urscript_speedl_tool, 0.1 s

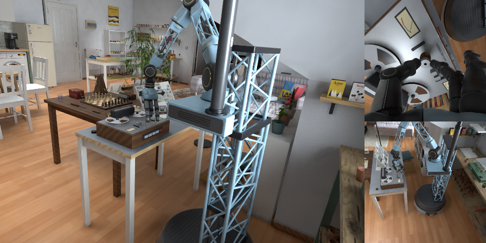R -180 475 1475, 0 100 -1, 38 0 -92, 21, tips 0 -23 175, 30 99 175, 0 21 177, -30 95 176. Base. Camera 630, 3 33 95, 100 -8 0

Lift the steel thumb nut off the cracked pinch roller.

speedl(in_tool([0.004, 0.008, -0.048, 0.00, 0.01, 0.56]), a=5)
rq_move(245)
set_thumb([0.000, 0.000, 0.000])
set_index([0.000, 0.000, 0.000])
set_middle([0.000, 0.000, 0.000])
set_ring([0.000, 0.000, 0.000])
set_base([0.000, 0.000, 0.00])
